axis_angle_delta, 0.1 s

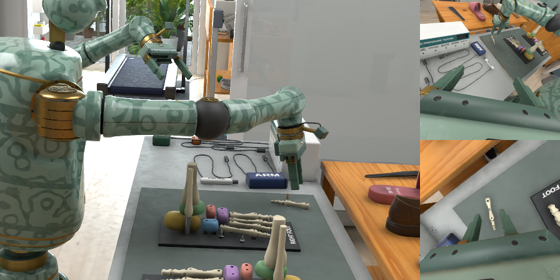R 686 -160 83, 17 -12 -98, -59 -81 0, 40. L 462 284 278, 37 -73 -57, -86 -51 9, 110. Base. Camera -12 -1537 635, 30 91 -28, 95 -30 6

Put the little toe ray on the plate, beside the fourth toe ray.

right position: 0.1 0.0 -1.3
left position: 0.0 0.0 0.0
base: 0.0 0.0 0.0
